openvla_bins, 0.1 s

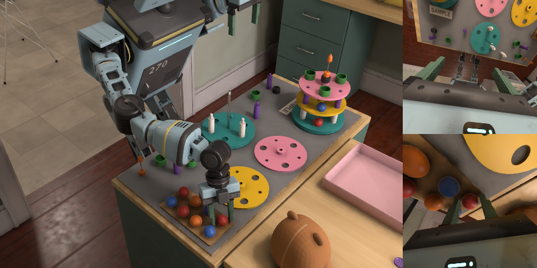R 60 249 1228, 10 92 39, 96 -19 20, 45. L 141 -364 1396, 1 77 64, -69 47 -55, 110. Base. Camera 1022, -1 -76 -65

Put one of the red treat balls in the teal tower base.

128 128 128 128 128 128 75 128 128 128 128 128 128 255 128 128 128
